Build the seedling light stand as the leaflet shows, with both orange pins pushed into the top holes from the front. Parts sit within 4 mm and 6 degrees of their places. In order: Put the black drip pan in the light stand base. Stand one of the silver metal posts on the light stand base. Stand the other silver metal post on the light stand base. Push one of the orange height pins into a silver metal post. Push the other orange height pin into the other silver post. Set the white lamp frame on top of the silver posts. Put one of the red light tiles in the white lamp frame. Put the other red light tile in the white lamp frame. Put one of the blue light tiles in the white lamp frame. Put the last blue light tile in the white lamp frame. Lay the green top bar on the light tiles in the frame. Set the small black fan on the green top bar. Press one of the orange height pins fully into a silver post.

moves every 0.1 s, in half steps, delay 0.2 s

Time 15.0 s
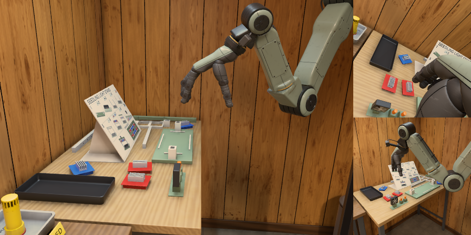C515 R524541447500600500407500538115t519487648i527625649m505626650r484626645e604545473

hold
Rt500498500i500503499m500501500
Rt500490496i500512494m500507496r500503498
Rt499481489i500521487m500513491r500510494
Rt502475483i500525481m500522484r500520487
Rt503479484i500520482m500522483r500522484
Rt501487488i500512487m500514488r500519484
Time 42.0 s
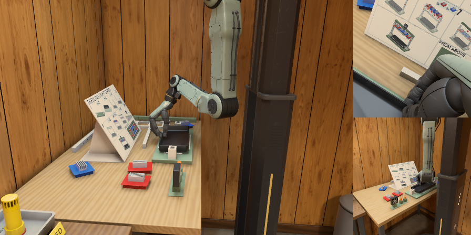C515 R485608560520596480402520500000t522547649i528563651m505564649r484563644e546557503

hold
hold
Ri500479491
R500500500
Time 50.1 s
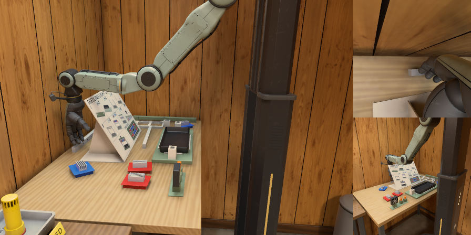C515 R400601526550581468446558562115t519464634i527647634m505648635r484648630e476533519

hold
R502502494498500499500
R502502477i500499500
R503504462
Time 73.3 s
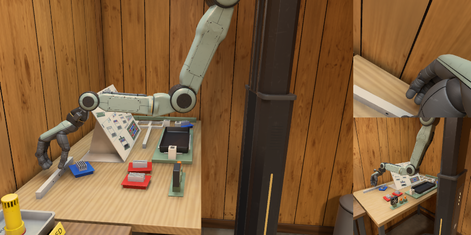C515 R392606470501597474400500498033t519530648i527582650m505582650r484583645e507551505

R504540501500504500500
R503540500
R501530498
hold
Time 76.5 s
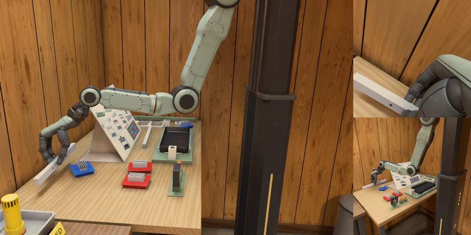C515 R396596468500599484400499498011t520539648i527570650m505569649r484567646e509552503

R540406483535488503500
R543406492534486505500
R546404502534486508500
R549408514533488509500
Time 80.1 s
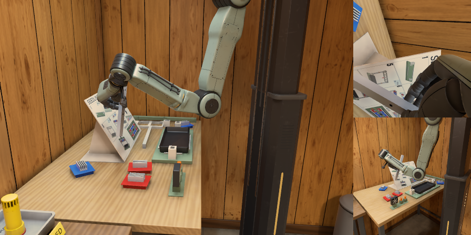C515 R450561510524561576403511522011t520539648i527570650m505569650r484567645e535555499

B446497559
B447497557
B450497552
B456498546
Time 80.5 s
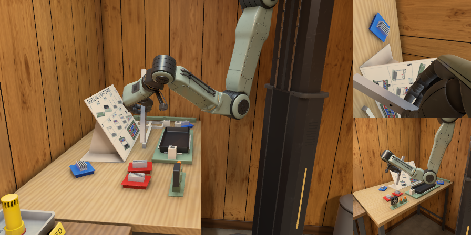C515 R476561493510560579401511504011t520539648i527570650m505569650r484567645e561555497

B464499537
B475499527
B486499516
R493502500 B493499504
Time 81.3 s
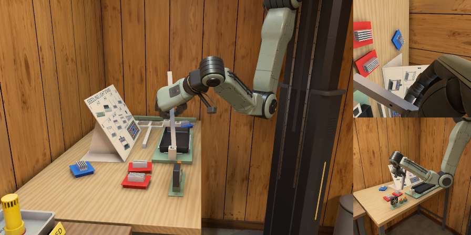C515 R500561486500560580401512492011t520539648i527570650m505569650r484567645e585555501

B450500499
Rt497514496m501497499 B452500499
B458500499
B468500499
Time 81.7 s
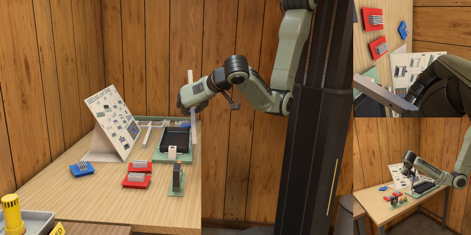C515 R521560495500561580401511491011t519539648i527569650m505569650r484567645e605555510

B481500500
hold
hold
hold
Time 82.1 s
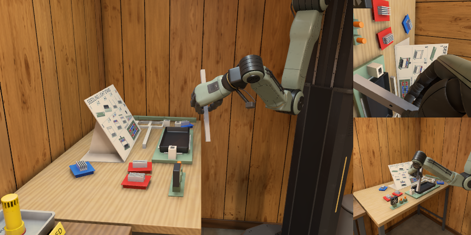C515 R530560500500561579401511491011t519539649i527569650m506569650r484567645e613555514

hold
hold
hold
hold
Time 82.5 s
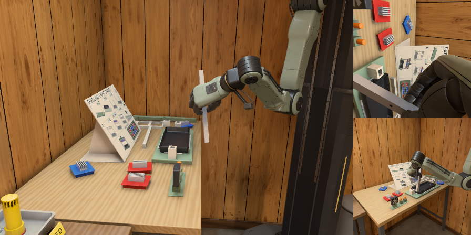C515 R529561499500560580401511492011t519539649i527569650m506569650r484567645e613555514

hold
hold
hold
R480504507509502502500
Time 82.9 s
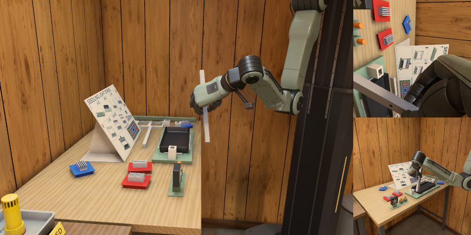C515 R528561499500560580401511491011t519539649i527569650m506569650r484567645e613555514

R452510514518504503500
R427512521524506505500
R412512525528508506500
R407510525532508507500
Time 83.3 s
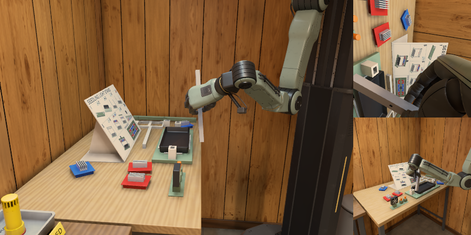C515 R519562502502551586401510496011t519539649i527569650m506569650r484567645e608553511

R411510526532506507500t499514495m500497498
R429524522525504506500
R451540516516502505500
R474542508509500502500
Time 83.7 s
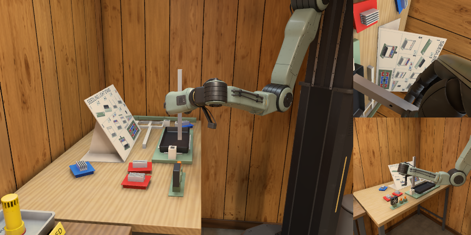C515 R501565508506530595400506504011t519539648i527569650m506569650r484567645e596548505

R490534503
R499520502
hold
hold
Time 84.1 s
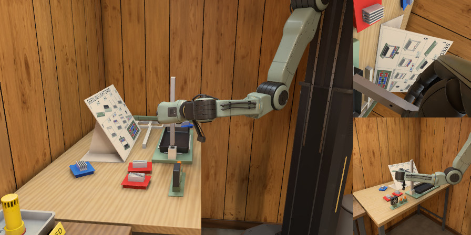C515 R497572510506526596400505505011t519539648i527569650m505569649r484567645e593547505

hold
hold
R501502498499498502500
R501502496497496500500
R502506497
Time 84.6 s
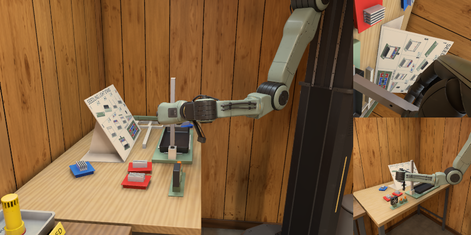C515 R497572510506527596400505504011t519539648i527569650m505569649r484567645e594548505

R501510498500498500500
R500510500
R500510500
R500510500
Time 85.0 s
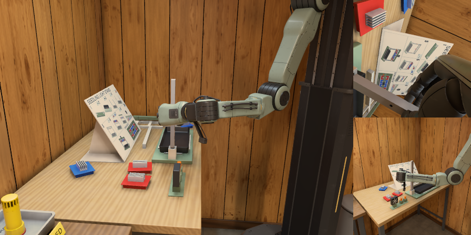C515 R497574509503528596400505502011t519539648i527569650m505569649r484567645e595548505

R500510500
R500510500
R500510500
R500510500
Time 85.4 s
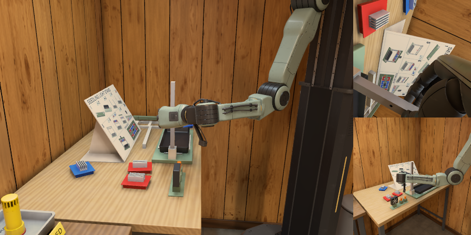C515 R497576509503527596400505502011t519539648i527569650m505569649r484567645e594548505

R500510500
R500510500
R500510500
R500510500
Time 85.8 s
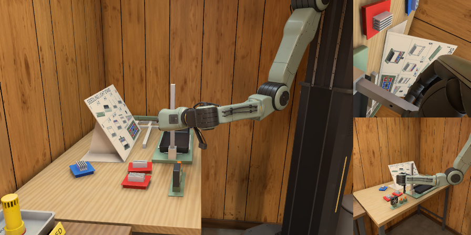C515 R497578509504527596400505502011t519539648i527569650m505569649r484567645e594548505

R500510500
R500510500
R502510501
R502510501
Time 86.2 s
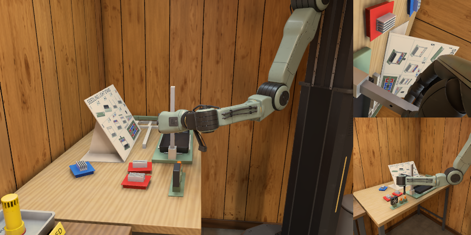C515 R497581509503527596400505502011t519539648i527569650m505569649r484567645e594548505

R500510500
R500510500
R500510500
R500510500
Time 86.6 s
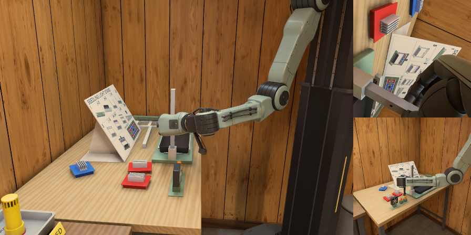C515 R497583509503527596400505502011t519539648i527569650m505569649r484567645e594547505

R500510500
Rt500514496m500498499
hold
R500500500
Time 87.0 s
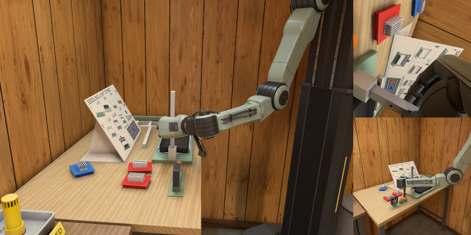C515 R497585509504527596400505502011t519539648i527569650m505569649r484567645e593547505

hold
Rt500511497i500493497r500498499
Rt500504499i500497499m500499500r500499500
Rt500499500i500501500m500501500r500501500
hold
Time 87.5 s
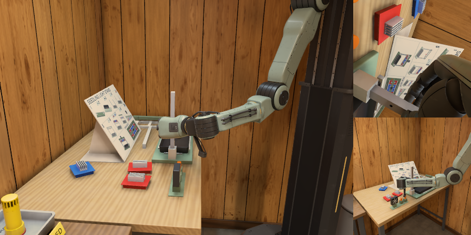C515 R497585509503528596400505502012t519539648i527569649m505569649r484567645e593547505

Ri500501500m500501500r500501500
Rt500499500i500501500m500501500r500501500
Rt500498500i500503500m500503500r500503500
Rt500494500i500508500m500508500r500508500
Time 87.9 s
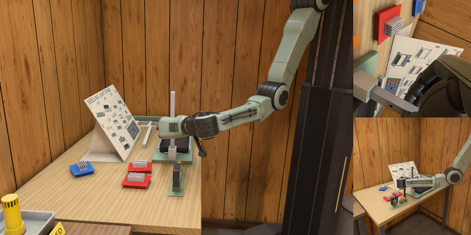C515 R497585509503528596400505502015t519537648i527571650m505570650r483569645e593547505

Rt500495500m500508500r500510500
Rt500498500
R500500497t500501500
R500494480
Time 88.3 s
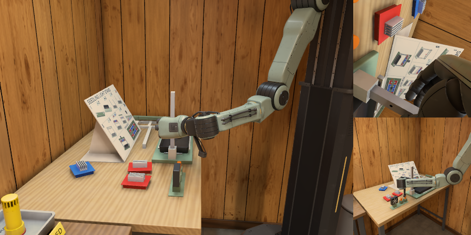C515 R497585509503528596400505502028t519532648i527579650m505578650r483578645e593547505

R501488458t500499500i500502500m500502500r500502500
R514482443494502498500t500497500i500503500m500503500r500504500
R533480442488502496500m500503500
R552482464482504494500
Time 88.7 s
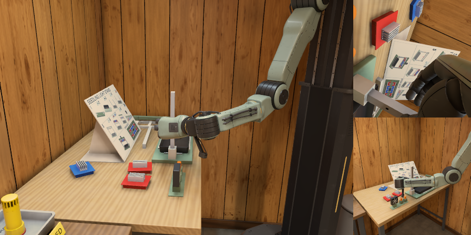C515 R499583501504529596400506503030t519532648i527581650m505580650r483581645e592545500

R569490491478506493500
R573494512475506494500
R569496528473506493500
R561498538472504491500
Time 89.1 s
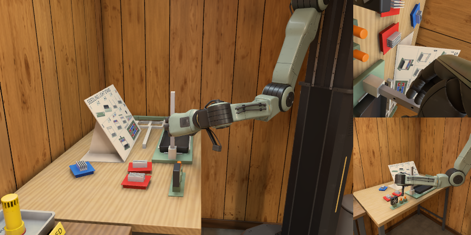C515 R512581497508544589401510504033t519530648i527582650m505582650r483583645e601550505

R548502556470502493500
R537502572466502495500
R521502585465500497500
R507502595468498499500
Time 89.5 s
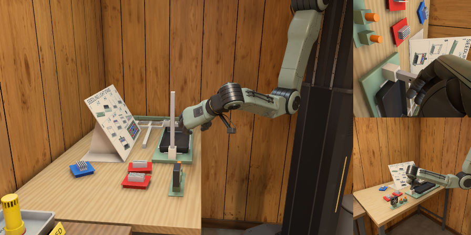C515 R524582508512564576401516502033t519530648i527582650m505582650r483583645e613555518

R495504591471498499500
R488504580473498500500
R480506577474500501500
R473508577476502502500
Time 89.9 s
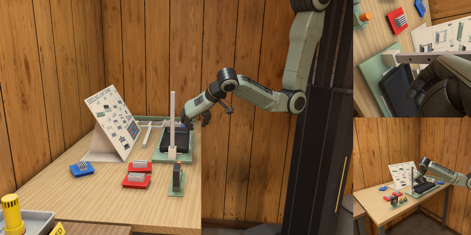C515 R523584527511580558401517496033t519530648i527582650m505582650r483583645e622557528

R466508577477504501500
R451510576477508501500
R436512577474510501500
R427514575473510503500
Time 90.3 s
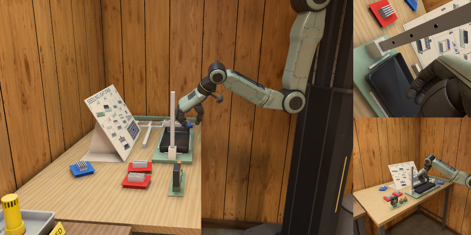C515 R516586543513590541401516496033t519530648i527582650m505582650r483583645e618557530

R423514570472510504500
R421514566472508507500
R419512562471506509500
R417514558468504509500
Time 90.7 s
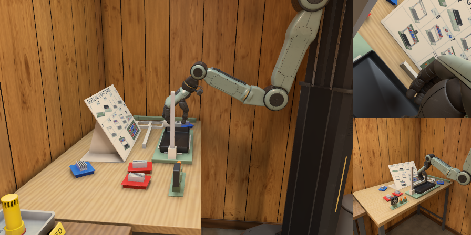C515 R499590558513597520401513500033t519530648i527582650m505582650r483583645e602554536

R417514555468504509500
R423516550470504510500
R430518545473504510500
R437522538476502509500
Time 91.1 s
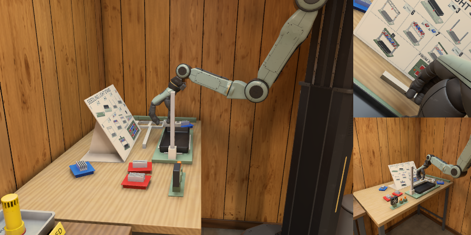C515 R481593570507600496400507501033t519530648i527582650m505582650r483583645e587547547

R447526531481502509500
R457532525482502507500
R462536521485502507500
R473540513492502504500
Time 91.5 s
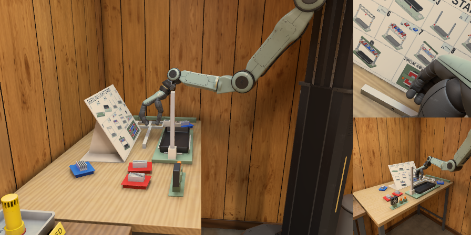C515 R469598577502598479400502502033t519530648i527582650m505582650r483583645e575538557

R486540505496502502500
R494524498
hold
hold
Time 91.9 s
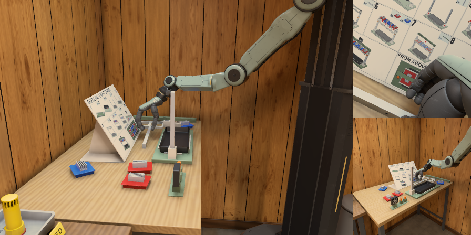C515 R465606579500596474400501503033t519530648i527582650m505582650r483583645e570533561

hold
hold
R500520500500498500500
R500538500500496500500
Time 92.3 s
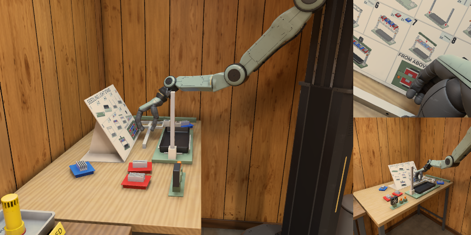C515 R465606579500597474400500503033t519530648i527582650m505582650r483583645e570533560

R500542500
R500538500
R500522500
hold
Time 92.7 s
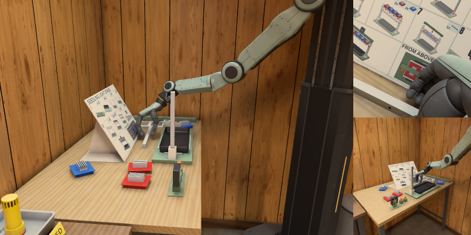C515 R465614579500597474400501501033t519530648i527582650m505582650r483583645e567529562

hold
Rt500502500i500499500m500499500r500498500
Rt500505500i500496500m500495500r500495500
hold
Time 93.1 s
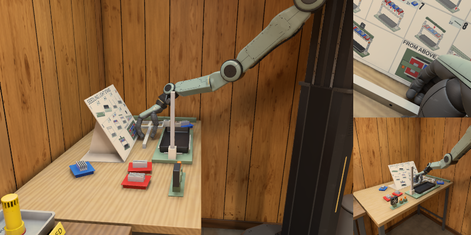C515 R465615579500597474400500501033t519530648i527582650m505582650r483583645e566529563

Rt500504500i500496500m500495500r500495500
Rt500503500i500496500m500495500r500495500
Rt500503500i500496500m500495500r500495500
Rt500503500i500496500m500495500r500495500
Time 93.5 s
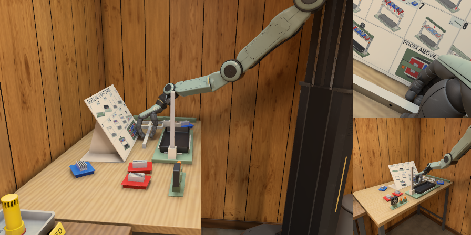C515 R465615579500597474400500501022t519535648i527577650m505576650r483576645e566529562

Rt500503500i500495500m500495500r500495500
Rt500504500i500495500m500498500r500495500
Rt500499500i500495500m500501500r500495500
Ri500495500r500499500
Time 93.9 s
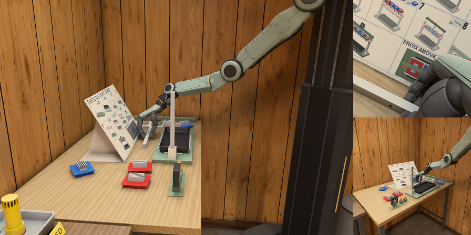C515 R465615579500597474400500501014t520538649i527571650m505571650r483570645e566529562

Rt500505499i500498499m500498499r501499500
Rt501512497i500497498m500496499r501498499
Rt501518495i500495497m500494498
Ri500493497
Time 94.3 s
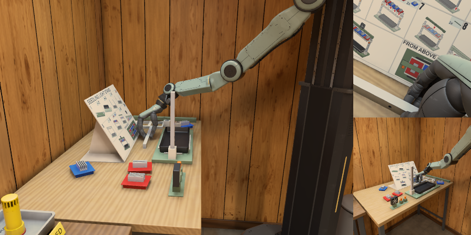C515 R465615579500597474400500501013t520538649i527570650m505570649r484569646e566529562

hold
Rt501514496i500492498
hold
hold
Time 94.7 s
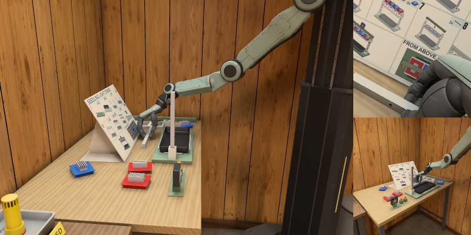C515 R465615579500597474400500501011t520540648i527570650m505570649r484569645e566529562

R500482500
R502462501
R503448502507498500500
R503440502513498500500
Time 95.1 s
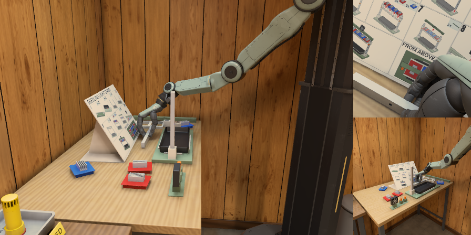C515 R465611579500597474400500501011t520540648i528570650m505570649r484569645e568531562

R504436501517498497500
R508436503525498496500
R508438506532498494500
R510444507535498493500
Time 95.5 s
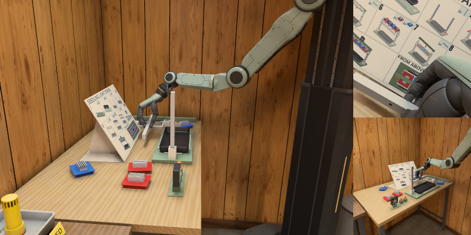C515 R466597581501599488400501500011t520540648i528571650m505570649r484569645e573537557

R510448507534498495500
R514448508535498496500
R517446507536496495500
R523444509536496495500
